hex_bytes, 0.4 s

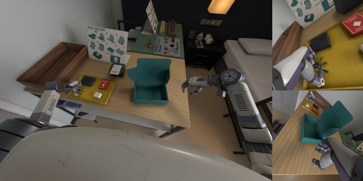R 340 515 319, 0 100 -1, -85 0 52, 31, tips 15 24 124, 21 70 125, 4 70 126, -12 70 122, -27 72 109. L -473 653 421, 0 100 0, 2 0 -100, 38, tips 16 -9 109, 15 -81 111, 6 -44 74, -10 -40 66, -22 -39 59. Base. Head 11 57. Camera 1542, 0 84 54, 100 0 0

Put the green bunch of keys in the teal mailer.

800800800800800800ADD8008008008008008008008008008008008008008008007E183483C800800800A3F7E67B6803800800800800800800800800800800800800800800800800800
